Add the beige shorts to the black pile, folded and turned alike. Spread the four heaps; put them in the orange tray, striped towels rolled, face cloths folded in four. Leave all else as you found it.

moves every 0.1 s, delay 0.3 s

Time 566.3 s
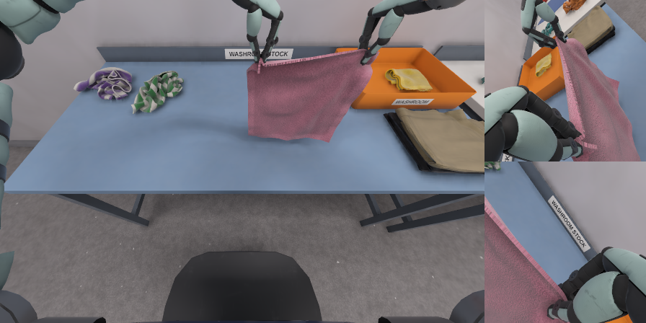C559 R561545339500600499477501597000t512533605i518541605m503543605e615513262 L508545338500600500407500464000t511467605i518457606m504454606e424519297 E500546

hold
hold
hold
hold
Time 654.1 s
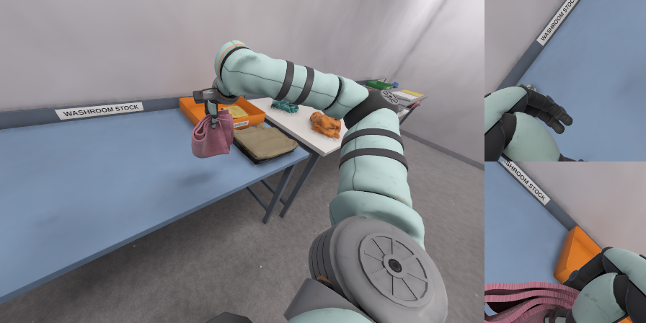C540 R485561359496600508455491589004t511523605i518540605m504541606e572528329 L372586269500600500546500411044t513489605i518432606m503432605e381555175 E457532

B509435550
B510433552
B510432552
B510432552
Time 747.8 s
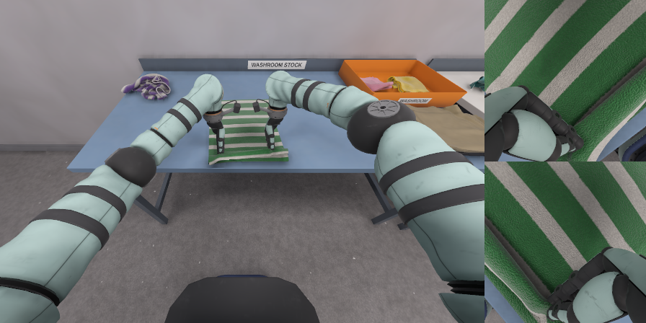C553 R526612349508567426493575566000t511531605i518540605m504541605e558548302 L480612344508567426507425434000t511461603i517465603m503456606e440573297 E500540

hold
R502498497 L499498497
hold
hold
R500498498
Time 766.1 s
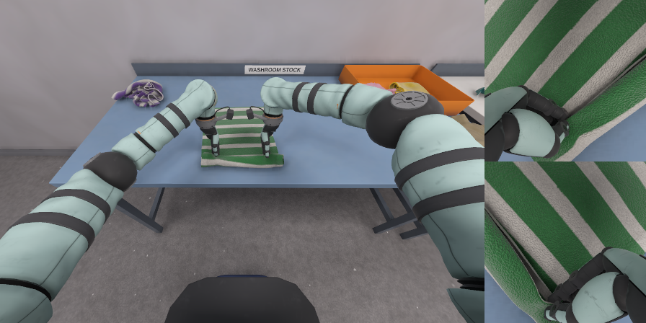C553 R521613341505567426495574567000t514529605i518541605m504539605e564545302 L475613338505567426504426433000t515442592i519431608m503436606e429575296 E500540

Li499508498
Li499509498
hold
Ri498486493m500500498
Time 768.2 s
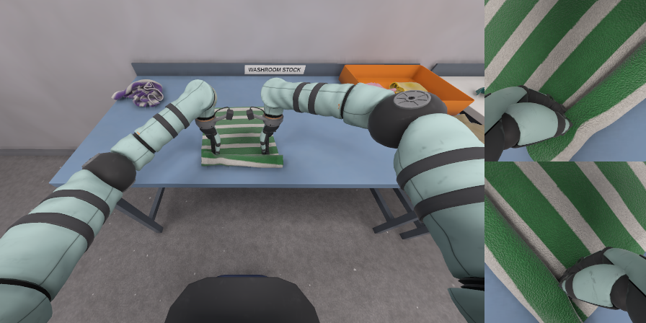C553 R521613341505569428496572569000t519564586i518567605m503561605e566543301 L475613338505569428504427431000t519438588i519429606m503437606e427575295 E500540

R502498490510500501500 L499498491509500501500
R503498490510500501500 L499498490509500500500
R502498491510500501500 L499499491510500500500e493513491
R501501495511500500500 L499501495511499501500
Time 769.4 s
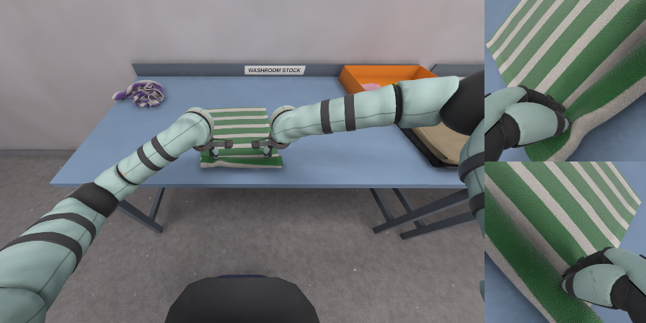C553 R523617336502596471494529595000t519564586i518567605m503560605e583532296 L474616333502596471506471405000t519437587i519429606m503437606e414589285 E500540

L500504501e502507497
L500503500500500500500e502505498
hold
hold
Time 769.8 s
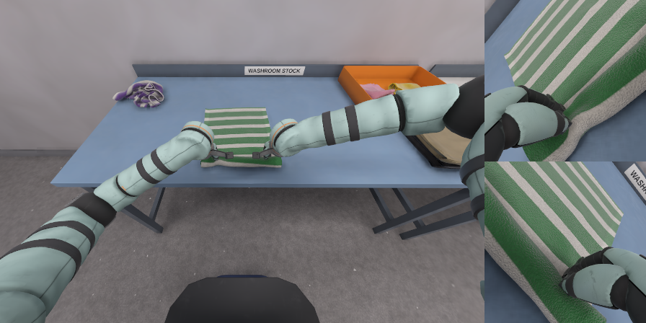C553 R523618338501599487493513599000t519564586i518566605m503558604e584534297 L474617335501599486506486401000t519436587i519429606m503438605e413593282 E500540

R500501501
R500499502
R500497503
R500496503
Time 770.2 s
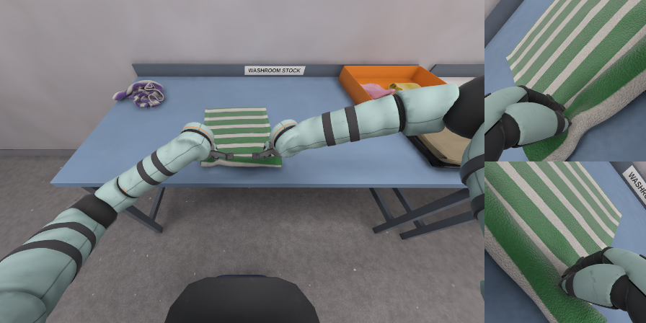C553 R523618338501599487493513599000t519564587i518566605m503558604e584534297 L474617335501599488506488401000t519436587i519429606m503438605e413594282 E500540

R499496506
R499496509
R499496509
R498496508
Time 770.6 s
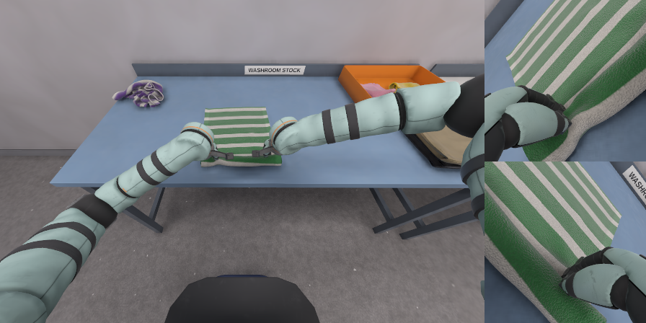C553 R523617338501599486493514599000t519564586i518567605m503560605e584533296 L474617334501599488506488401000t519436587i519429606m503438605e413594281 E500540

R498492505503500500500
R499487502505500501500
R500484500506500501500
R500485499506500500500
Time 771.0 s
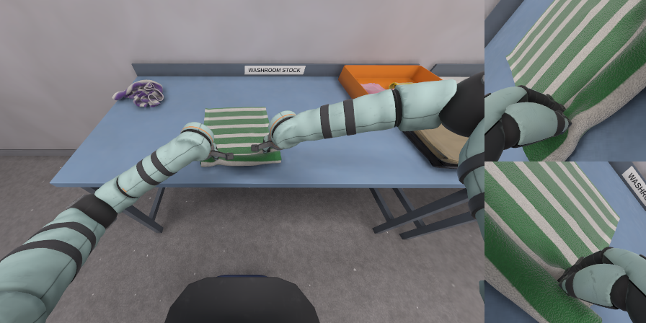C553 R522616342501599486493514599000t519564586i518567605m503561605e583533297 L474617334501599488506488401000t519436587i519429606m503438605e413594281 E500540

R499485499506500500500
R499486499506500500500
R499491499
hold
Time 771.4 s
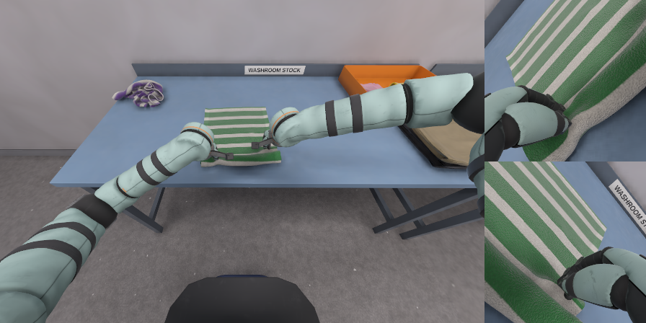C553 R522610343500600495493505600000t519564586i518567605m503561605e584530296 L474617334501599488506488401000t519436587i519429606m503438605e413594281 E500540

hold
hold
hold
R500498497507500500500t497492506i499487500m500493500e500500500
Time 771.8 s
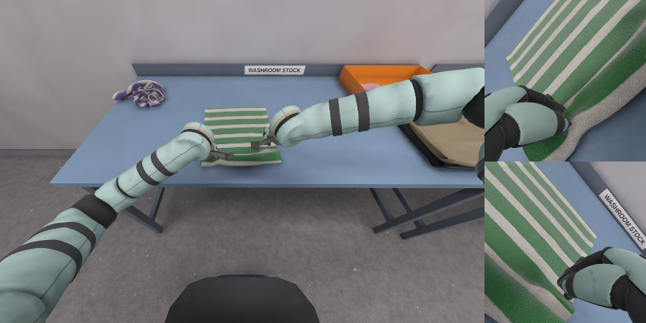C553 R521606343500600500493500600000t519564586i518567605m503561605e585528295 L474617334501599488506488401000t519436587i519429606m503438605e413594281 E500540

R500497494514500501500t496463517i499492500m500498500
R500496493516500501500t495453517i499499500m500505500
R500497493515500501500t496456512i500508499m500513500
R500497493515500501500t497472504i500510500m500511500
R499497493516500501500t501484501
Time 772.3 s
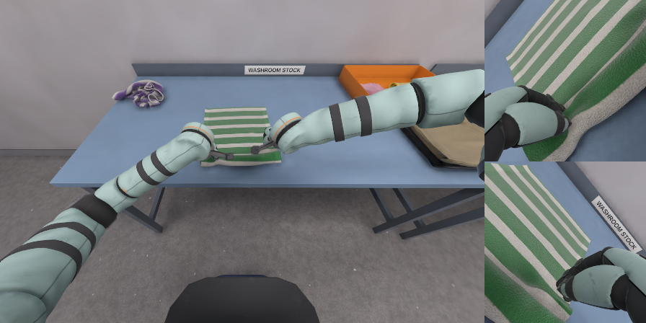C553 R521606342500599510493490599000t517556592i518561606m503557605e586529295 L474617334501599488506488401000t519436587i519429606m503438605e413594281 E500540

R499498493516500501500t499492500
R499498493515499501500e499514503
R500498496509499501500
R500499499503500500500
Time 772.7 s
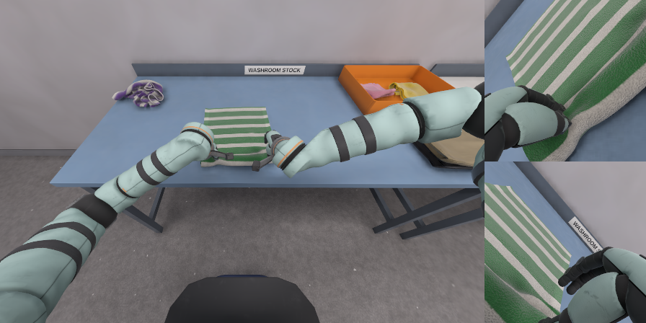C553 R521604340498594534494466594044t514513605i518569606m503569605e588533295 L474617334501599488506488401000t519436587i519429606m503438605e413594281 E500540

hold
hold
hold
hold
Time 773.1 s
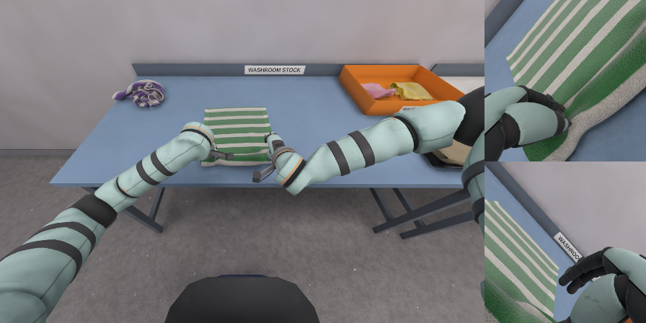C553 R521604339497588547494453588048t513509605i518570606m503570605e588537296 L474617334501599488506488401000t519436587i519429606m503438605e413594281 E500540

R500506500506500500500
R500513500511500501500e500531503
R500516500513500501500e502540501
R500515500513500501500e503541498
R499512499509500501500e501530498
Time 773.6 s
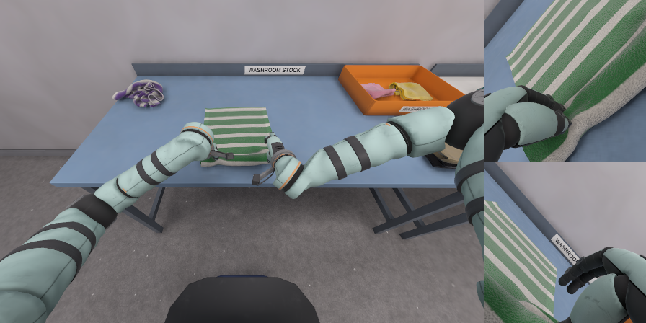C553 R521606339497585552494448585049t513509605i518570606m503570605e587539296 L474617334501599488506488401000t519436586i519429606m503438605e413594281 E500540

R500510499e502519498 L499503499
R500508500e503513497
R500507500e502511497
R500504501e502509498
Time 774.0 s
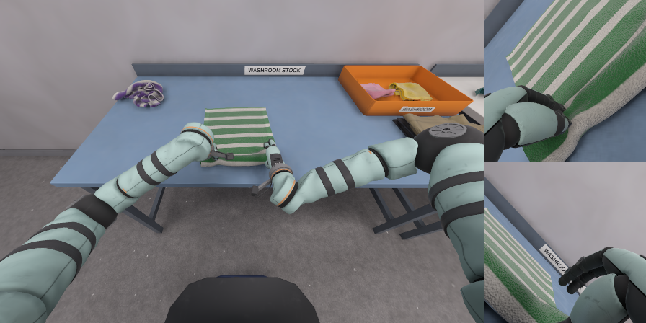C553 R521612340496577564495436576049t513509605i518570606m503570605e588555296 L474617334501599488506488401000t519436586i519429606m503438605e413594281 E500540

R499501502e502506499
R499500503e500503500
R500500504t500498500
hold
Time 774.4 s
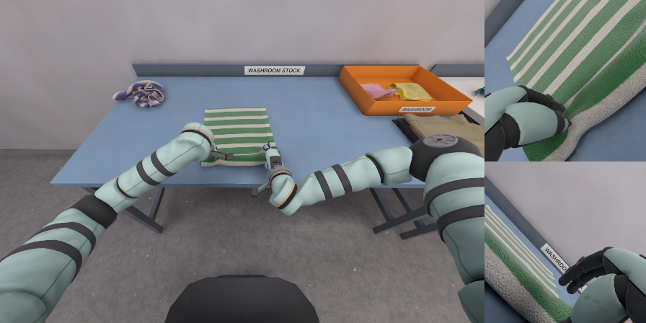C553 R521614340496576564495436576048t513510605i518570606m503570605e590560295 L474617335501599488506488401000t519436586i519428605m503438605e413594281 E500540

R500500501t500497500
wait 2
Rt500505500i500495500m500494500
Rt500511500i500489500m500489500
R500501500t500512500i500488500m500488500
Rt500511500i500487500m500488500
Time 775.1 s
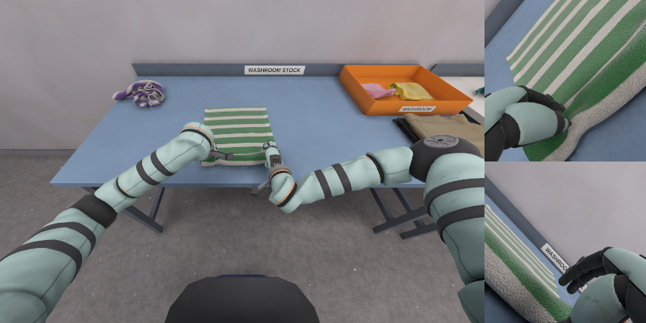C553 R521615341496577564495436576047t513511604i518570606m503570605e590561295 L474617335501599488506488401000t519436586i519428605m503438605e413594281 E500540

Rt500506499i500494499m500498500
Rt502521493i500485495m500493497
Rt504533484i499477490m501488495
Rt504532484i499478490m501487495
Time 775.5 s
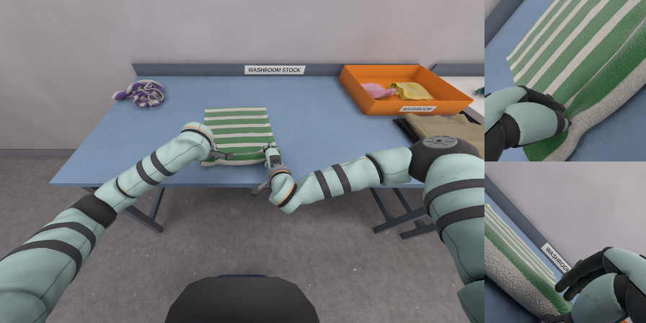C553 R521615341496577564495436576025t513521605i518558606m503558605e590561294 L474617334501599488506488401000t519436586i519429605m503438605e413594281 E500540

Rt503525487i498482492
Rt502522489i498484493m500493498
R499500499t502518492i498486495m500494499
Rt500514495i495491497m499495499
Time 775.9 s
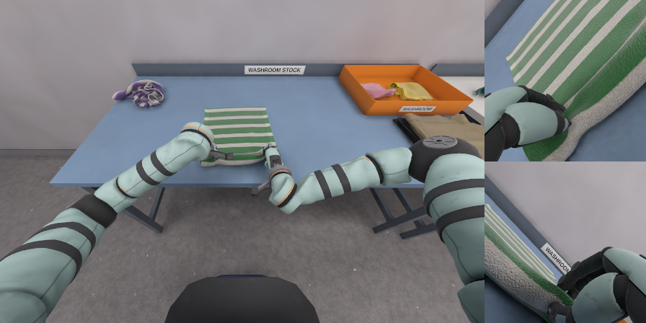C553 R521615341496576564495436576004t514533602i519548603m504550603e590561294 L474617334501599488506488401000t519436586i519429605m503438605e413594281 E500540

Rt500510497i495493498m500496499
R500500499t500506499i497494499m500497500
Rt501504499i499495499m500498500
R500500500t501503500i499496499
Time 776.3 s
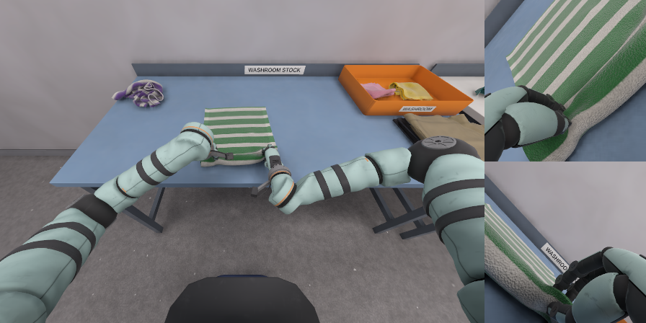C553 R521615341496576564495435576004t514532602i520548604m504550604e590561294 L474617334501599488506488401000t519436586i519429605m503438605e413594281 E500540

R500501500t501502500i499497499
Rt500502500m500499500
R500500499t500501500i500498500
hold
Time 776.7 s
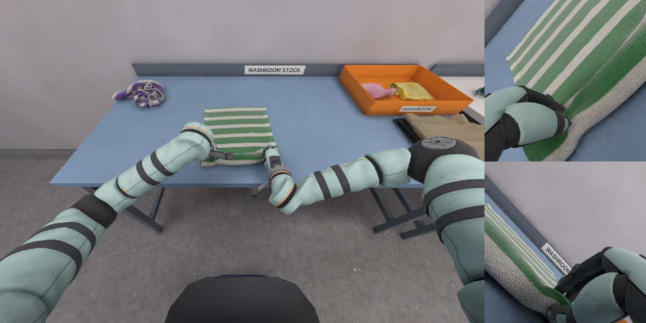C553 R521616341496576564495435576007t513530604i518549605m503550605e590562294 L474617334501599488506488401000t519436586i519429605m503438605e413594281 E500540

R500500499
hold
R499500499
Rt500501500
hold
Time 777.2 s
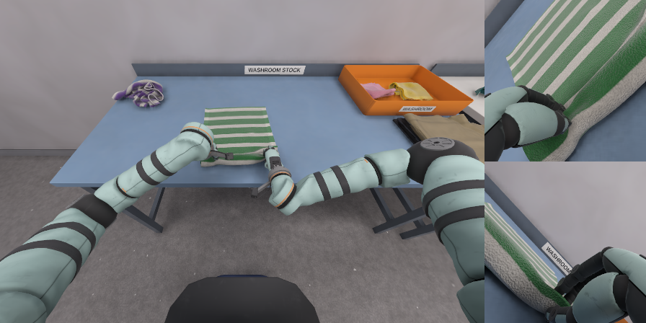C553 R521616341496576564495435576008t512529605i518549606m503550605e590562294 L474617334501599488506488401000t519436586i519429605m503438605e413594281 E500540

R500499500
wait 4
R499500501
hold
R500499500
hold
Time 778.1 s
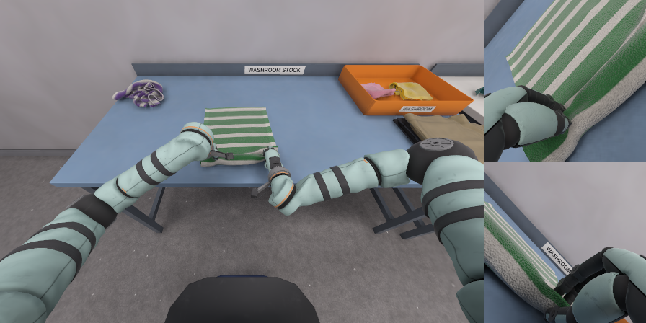C553 R521616341496576564495436576009t512528605i518548606m503550605e590562294 L474617334501599488506488401000t519436586i519429605m503438605e413594281 E500540

hold
L499500500
L499498500
L499496499
L500495499
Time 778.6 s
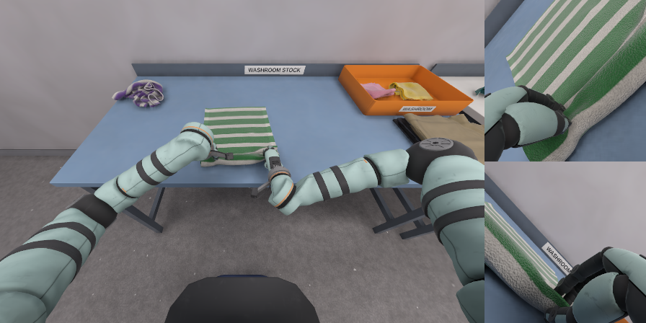C553 R521617341496576564495436576009t512528605i518548606m503550605e589562294 L474617334501599488506488401000t519436586i519429605m503438605e413594281 E500540

L500495501503500500500
L500495502507500501500
L500495502508499501500
L501496503509500500500
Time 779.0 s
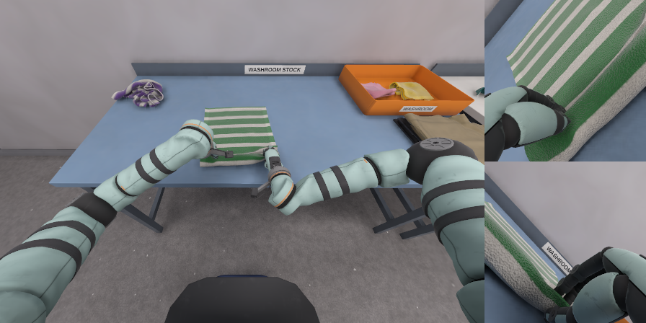C553 R521616341496576564495436576009t512528605i518548606m503550605e590562294 L474616334501599488506487401000t519434585i518431606m503439605e413593281 E500540

L501496505509500501500
L500494506509500501500
L501493506509500500500
L501493506509500500500
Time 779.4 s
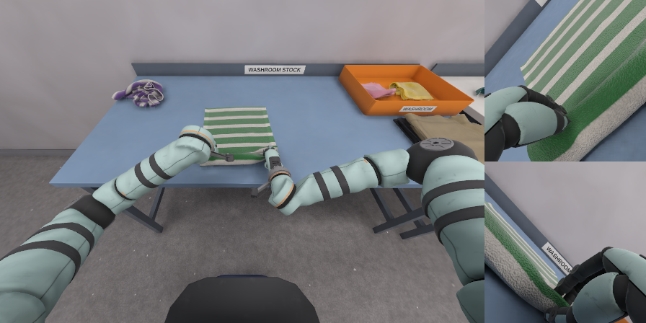C553 R521616341496576564495436576009t512528605i518548606m503550605e590562294 L474614337500600500507500400000t519434585i518431606m503439605e412594280 E500540

L501489502509500501500
L501485498508500501500
L501484497508500500500
L501485497508500500500
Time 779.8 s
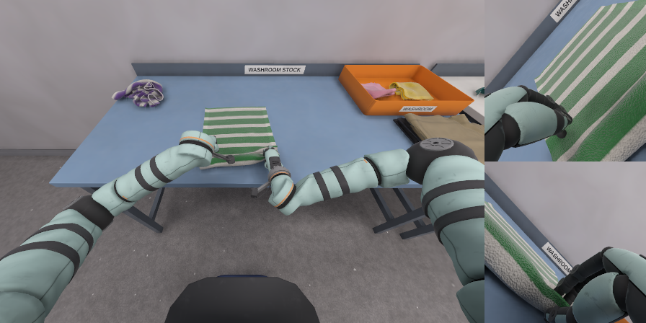C553 R521617341496576564495436576009t512528605i518548606m503550605e590562294 L474612340499599514507514401000t519434585i518431606m503439605e412594280 E500540

L501490498
hold
hold
hold
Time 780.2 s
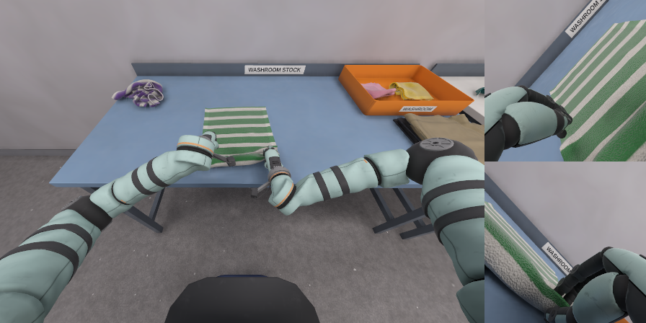C553 R521617341496576564495436576009t512528605i518548606m503550605e590562294 L475605340499597525507525403000t519434585i518431606m503439605e411594280 E500540

L500498496507500501500t497523514i500512500m500504500
L500497492513500501500t494545519i500507500m500499500
L501497491515500501500t496548518i500499500m500493500
L501498491515500501500t496540509i500492500m500490500
R500499499 L501498491515500501500t499523503m500492500e492501493
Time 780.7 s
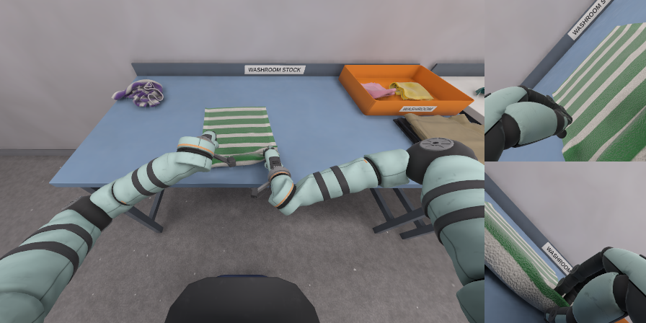C553 R521617341496576564495436576009t512528605i518548606m503550605e590562294 L475605339498595530507530405000t519436587i518433606m503439605e411595279 E500540

L501498492514500501500t501513500e493500495
L501498495509500500500t498506500
L500499498503500500500t497503499
Lt498501500
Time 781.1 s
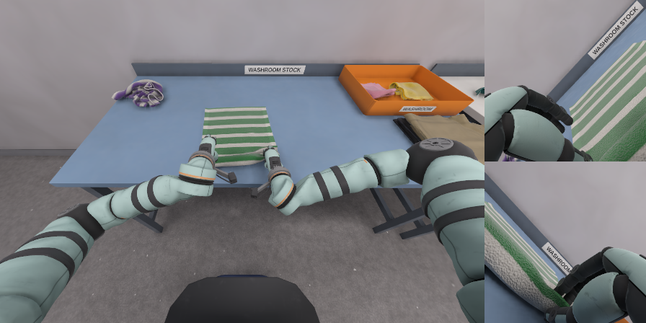C553 R521617341496576564495436576009t512528605i518548606m503550605e590562294 L475604336496586551506551414041t514485605i518432606m503432606e408597276 E500540

hold
L500500499
L500503498501500500500
L501507498503500500500
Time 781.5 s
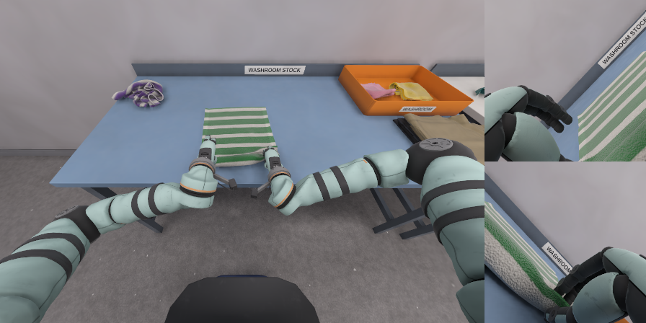C553 R521617341496576564495436576009t512528605i518548606m503550605e590562294 L475604336496582557506558418048t512491605i518431606m503430606e407597275 E500540

L500509498504500501500
L500509498504500501500
L500508498504500500500
L500508498504500500500
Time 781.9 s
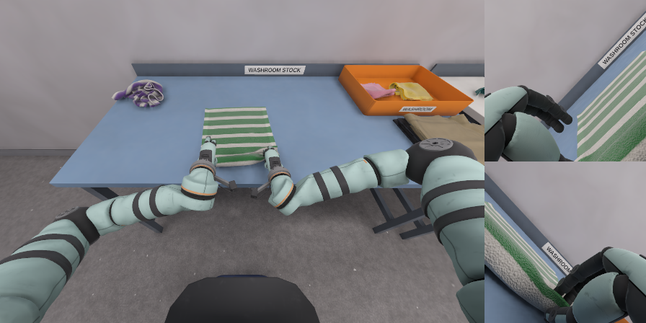C553 R521617341496576564495436576009t512528605i518548606m503550605e590562294 L475606336496581559506559420048t513491605i518431606m503430605e406598274 E500540

L500508498
L500508499
L500508499e499498501
L500507500
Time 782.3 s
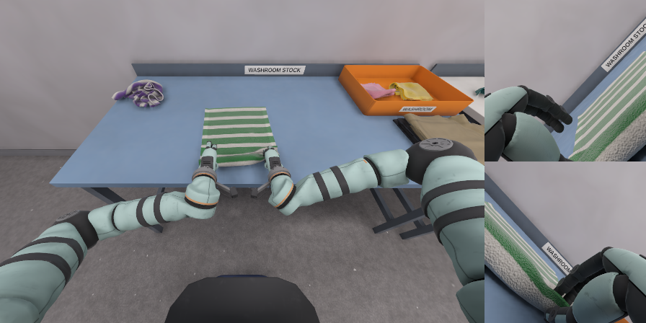C553 R521617341496576564495436576009t512528605i518548606m503550605e590562294 L475610335496577564505564423048t513491605i518431606m503430605e406599272 E500540

L500504502
L500501504
hold
hold
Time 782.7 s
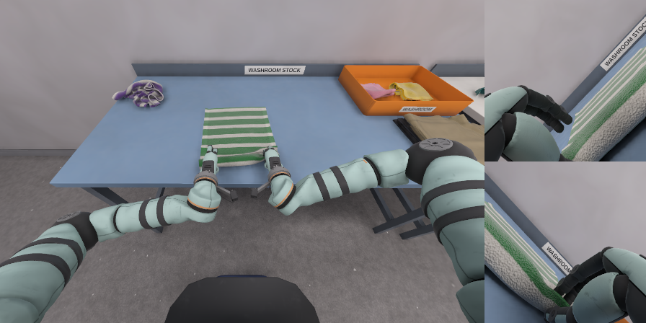C553 R521617341496576564495436576009t512528605i518548606m503550605e590562294 L475614335495576564505564424048t513491605i518431606m503430605e405599272 E500540

Lt500502499
hold
Lt500499500i500502500m500503500
L500500500t500492500i500507499m500509499
L500501500t500488501i500511500m500512500
L500501500t500489500i500512500m500512500
